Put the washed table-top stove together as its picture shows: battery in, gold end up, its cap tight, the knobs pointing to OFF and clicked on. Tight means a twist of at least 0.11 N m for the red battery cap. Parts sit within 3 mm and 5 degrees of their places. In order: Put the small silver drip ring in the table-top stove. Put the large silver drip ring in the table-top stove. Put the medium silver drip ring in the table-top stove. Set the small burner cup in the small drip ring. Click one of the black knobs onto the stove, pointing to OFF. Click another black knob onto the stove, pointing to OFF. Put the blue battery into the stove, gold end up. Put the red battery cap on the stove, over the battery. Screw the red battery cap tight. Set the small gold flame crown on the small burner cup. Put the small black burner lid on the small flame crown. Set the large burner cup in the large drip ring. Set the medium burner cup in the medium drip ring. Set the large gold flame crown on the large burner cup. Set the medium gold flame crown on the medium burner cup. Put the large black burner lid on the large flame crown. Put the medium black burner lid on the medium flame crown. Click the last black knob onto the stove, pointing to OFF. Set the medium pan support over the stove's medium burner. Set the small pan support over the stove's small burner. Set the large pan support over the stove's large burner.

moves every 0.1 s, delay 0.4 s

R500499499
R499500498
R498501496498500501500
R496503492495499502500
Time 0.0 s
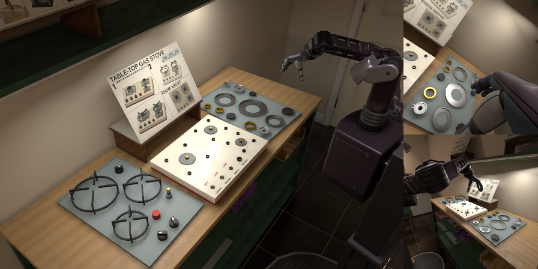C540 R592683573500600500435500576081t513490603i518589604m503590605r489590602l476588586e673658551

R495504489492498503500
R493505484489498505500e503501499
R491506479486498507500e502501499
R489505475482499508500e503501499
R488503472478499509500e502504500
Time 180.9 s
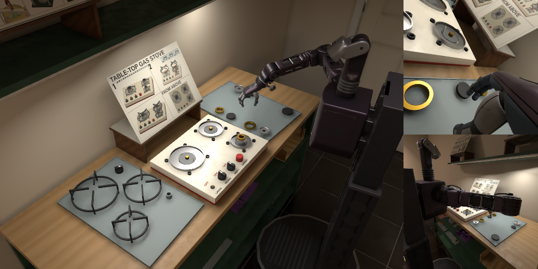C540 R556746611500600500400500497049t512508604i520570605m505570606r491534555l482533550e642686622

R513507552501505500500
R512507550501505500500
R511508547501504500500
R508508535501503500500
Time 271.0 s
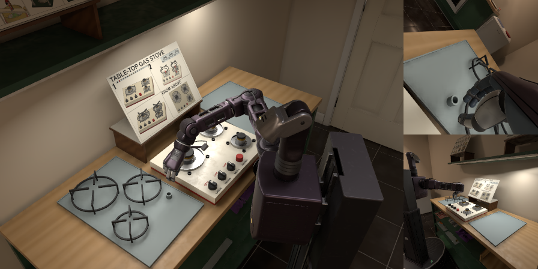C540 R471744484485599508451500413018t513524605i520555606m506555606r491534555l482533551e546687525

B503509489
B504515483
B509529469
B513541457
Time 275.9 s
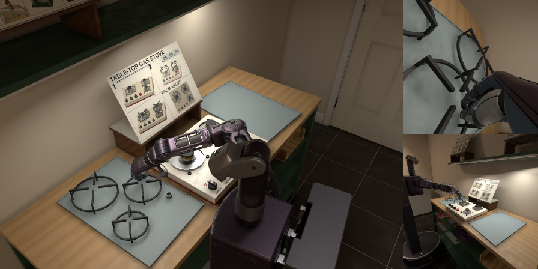C540 R438752489494595532402500482003t513530605i521546606m506546606r491534555l482533551e528696490

Ri496482492l501500498
R500498499497500501500m497486492r500500498
R500496499494500501500r500500498l500500498
R500492500494500500500r500500498l500500498
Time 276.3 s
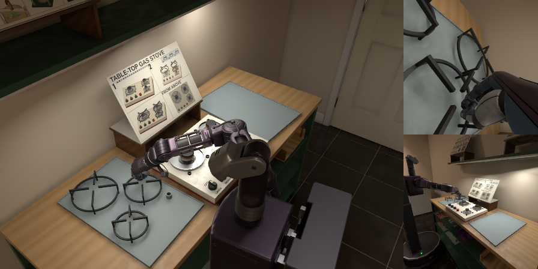C540 R438752489494595532402500482000t513532604i518545606m507545605r491534554l482533549e528696490

R500489500494500500500
R501491499r500500498l500500498
hold
hold
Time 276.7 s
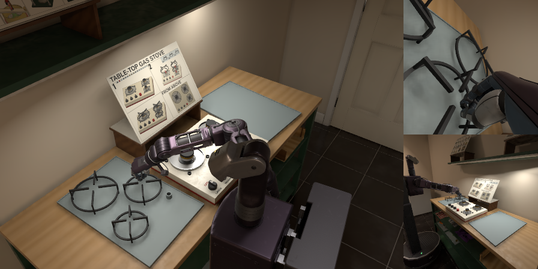C540 R438751489494596526402498482000t513532604i521545606m505545605r492534551l482533547e528696490

R500498498i494483491r500501498l500501499
hold
hold
hold
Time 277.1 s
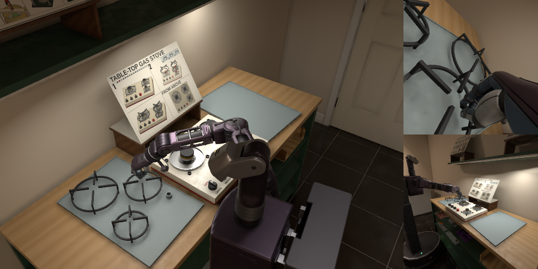C540 R438749490494597522402498482000t513532604i521544606m505545605r492533549l482533545e529695490

R500498498
Rr500501499l500501499
hold
hold
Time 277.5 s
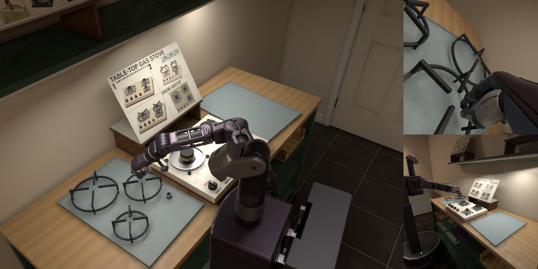C540 R438749489494597522402498482000t513532604i521545606m505545605r492534548l482534544e529695490

R501495499
R501491499
R502485500499501500500
R504480502499502500500
R510475508500505500500
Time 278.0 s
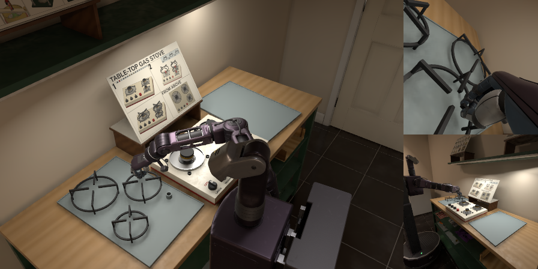C540 R438749489494597522402498482000t513532604i521545606m505545605r492535547l481535543e529695490

R515472515500509500500
R520473520499513501500
R523475524499515501500
R526478526500515500500
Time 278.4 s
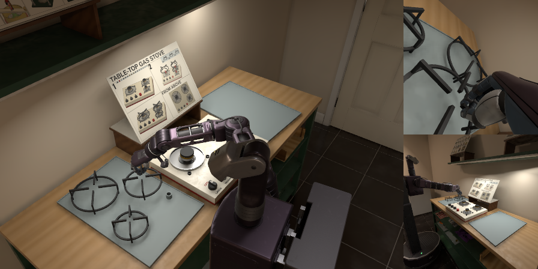C540 R439743490494597522401497483000t513532604i521545606m505545605r492535547l481535543e530692491

R526479527500516500500
R527482527499517500500e520489500
R527484528499517500500
R528489529500517500500
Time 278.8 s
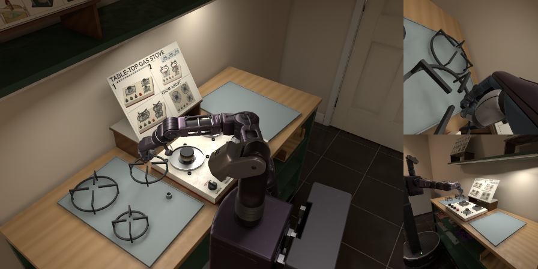C540 R447732499497598522400496501000t513532604i521545606m505545605r492535547l481535543e538688492

R529494529500518500500
R529497530500518501500
R529497531500518501500
R529497530500518500500
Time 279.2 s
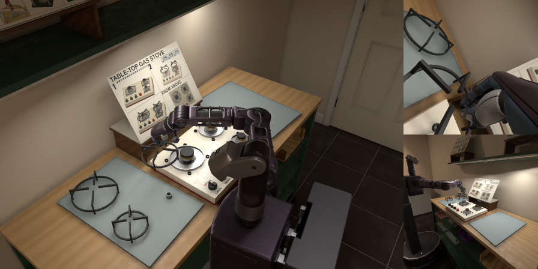C540 R459725512502598521403496526000t513532604i521545606m505545605r492535547l481535543e547684491

R529498530500518500500
R529498530500518501500
R529498530500518501500
R529498530501518500500
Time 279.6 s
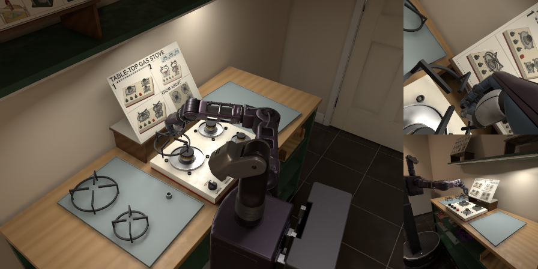C540 R471723526506598520414495551000t513532604i521545606m505545605r492535547l481535543e555684490

R529499530501518500500
R528499530500518501500
R528499530500518501500
R529499530501518500500
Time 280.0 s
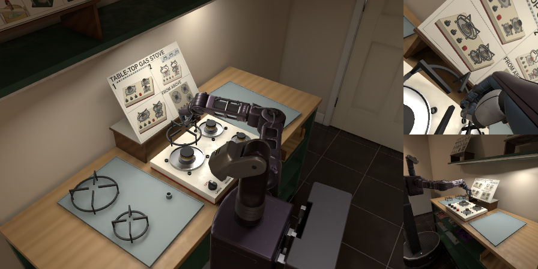C540 R484723540511598517431495572000t513533604i521544606m505545605r492535547l481535543e558684490

R528499530501518500500
R528499530501518501500
R526501528501516500500
R519506520501512500500e489499503
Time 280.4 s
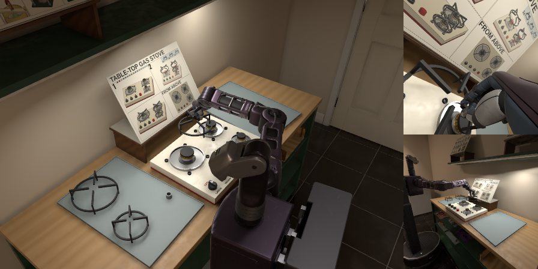C540 R497723554514598513454495589000t513533604i521545606m505545605r492535547l481535543e559684489

R511512511501508500500i494482490r500501500
R506516505
R502519501
R500515499
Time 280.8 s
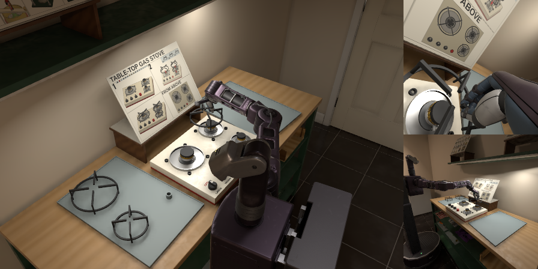C540 R510724567517598509479494598000t513533604i521545606m505545605r492535547l481535543e554685490

R499508498
R500502498
hold
R500498498
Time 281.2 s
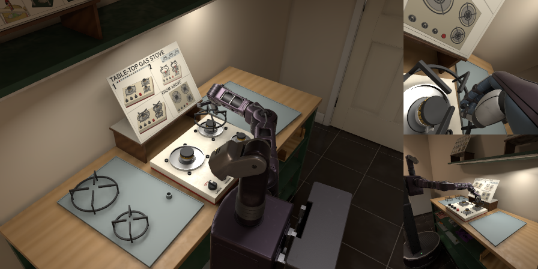C540 R513732571517598509486494599000t513532604i521544605m505545605r492536547l481535543e552686491

hold
R500499498500501501500
R501503498500502501500
R501506497500502500500
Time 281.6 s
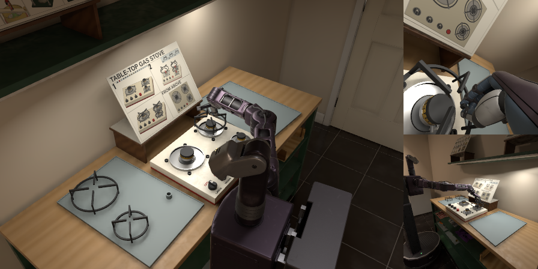C540 R513734571517598509486494599000t513532604i521544605m505545605r492536547l481535543e552686491

R501507497500503500500
R502507496500503500500
R501504497
hold
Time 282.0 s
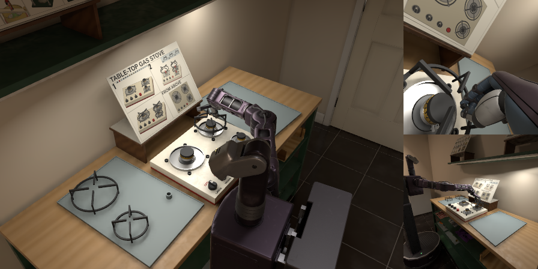C540 R513736571517598509488494599000t513532604i521544605m505545605r492536547l481535543e552687491

hold
hold
R501498498
R501499498
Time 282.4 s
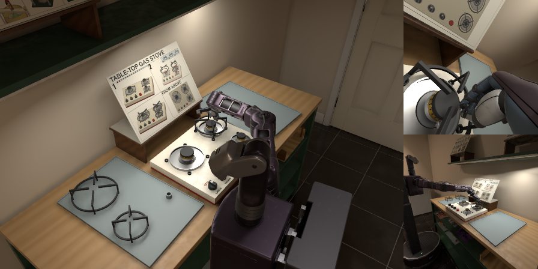C540 R514739570518598508491494599000t513532604i521544605m505545605r492536547l481535543e552688491

R501501498
R500502498501500500500
R499503498502500500500
R500504498502500499500
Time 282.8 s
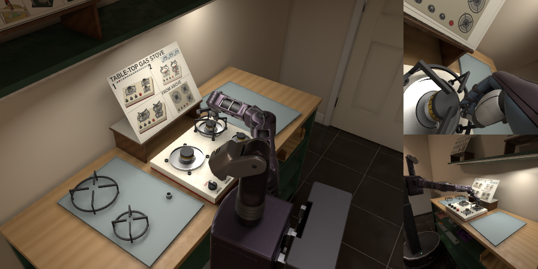C540 R514739570518598508491494599000t513532604i521544605m505545605r492536547l481535543e552688491

R500503497
hold
hold
hold
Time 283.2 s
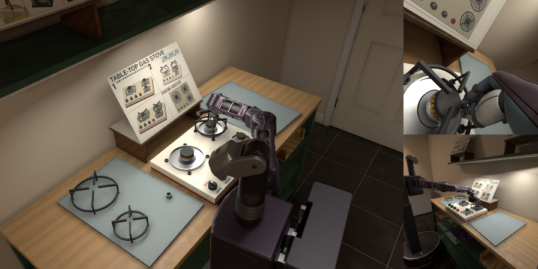C540 R514740570518598510491492599000t513532604i521544605m505545605r492536547l481535543e552688491

R500499499t503520492i496489495m499491496
Rt500503499i499498499m500498499
Rt500498500i500502500m500502500
Rt500497500i501504500m500504500
Rt500495500i501510501m500507500r500499501l500500501
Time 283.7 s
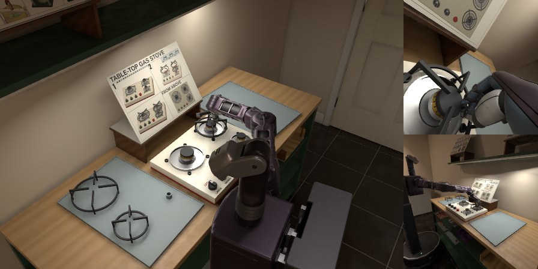C540 R514741570519598510490492599000t513532604i521544605m505545605r492536547l481535543e552688491

Rt500494500i501509500m500506500
Rt500497500i499505500m500504500r500498505l501498504
Rm500501500r500499504l500499503
R500496499l501499505
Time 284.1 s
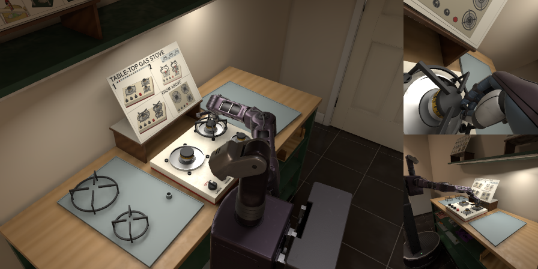C540 R514741570519598510490492599005t512529604i521546605m505548605r492536547l481535543e552688491

R500490498i499499500r500501503
R498483496500499500500t500499500i499501500m500501500l501499503
R494479490500496500500r500500503l500500501
R487481478500492499500i500501500l500500501
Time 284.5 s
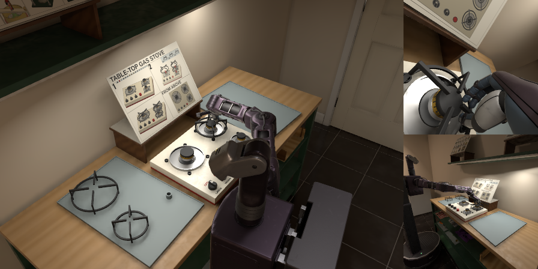C540 R514741570519598510490492599016t512525604i521554606m505553605r492534551l482533546e552688491

R476489461500486498500m500501500l500500501
R467497448499481498500
R464501443499479498500r500499501
R464503442499479498500
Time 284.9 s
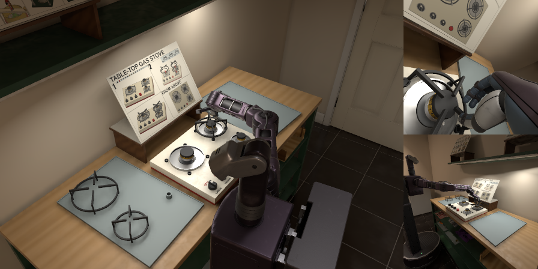C540 R513735568518598511488492599016t512525604i520554606m505554605r492535554l482533549e554686490

R463505443499479498500
R464506443499479498500
R463505442499479498500
R463505443499479498500e487501505
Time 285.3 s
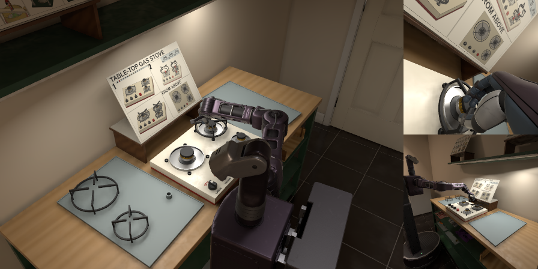C540 R500732548518597516463492592017t512524604i520554606m505554605r492534555l482533550e562685489

R464506443499479498500
R463506443500478498500
R464507443500478498500
R464506443500479498500
